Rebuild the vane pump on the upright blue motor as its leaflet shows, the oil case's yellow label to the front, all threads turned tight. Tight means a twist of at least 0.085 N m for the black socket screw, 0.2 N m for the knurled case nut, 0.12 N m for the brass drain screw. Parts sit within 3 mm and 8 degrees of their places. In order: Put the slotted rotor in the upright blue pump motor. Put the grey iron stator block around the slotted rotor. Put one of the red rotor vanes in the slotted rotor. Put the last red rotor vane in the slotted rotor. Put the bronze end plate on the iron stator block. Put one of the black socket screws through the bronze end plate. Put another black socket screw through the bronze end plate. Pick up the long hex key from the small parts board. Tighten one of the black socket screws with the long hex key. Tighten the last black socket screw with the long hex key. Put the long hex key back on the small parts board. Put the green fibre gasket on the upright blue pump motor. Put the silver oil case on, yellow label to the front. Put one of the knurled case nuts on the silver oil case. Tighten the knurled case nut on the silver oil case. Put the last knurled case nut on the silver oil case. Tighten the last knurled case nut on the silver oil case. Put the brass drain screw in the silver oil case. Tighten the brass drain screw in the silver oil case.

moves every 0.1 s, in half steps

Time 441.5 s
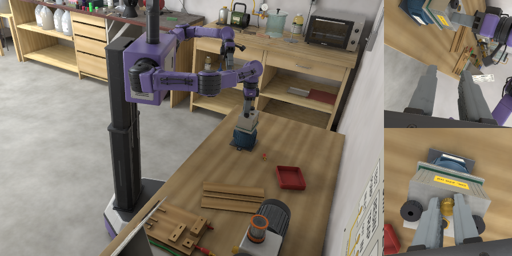C532 R582689593500600499504501600018e527625531 L564654647505557418505418443030e499637747

R500500500502562499500
R500500500502596499500
R500500500502618499500e502522496
R500500500502632499500
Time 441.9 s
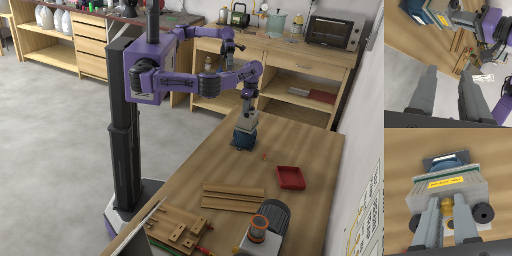C532 R582689593500600499559501581018e527627531 L564654647505557418505418443030e499636747

R500500500502636499500
R500500500502638499500
R500500500502638499500
R500500500500638497500e500526497
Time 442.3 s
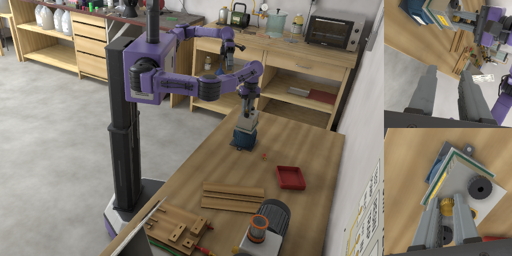C532 R582689593500600499599501512018e527631531 L564654647505557418505418443030e499636747

R500500500500636497500
R500500500500636497500
R500500500500636497500
R500500500500638497500
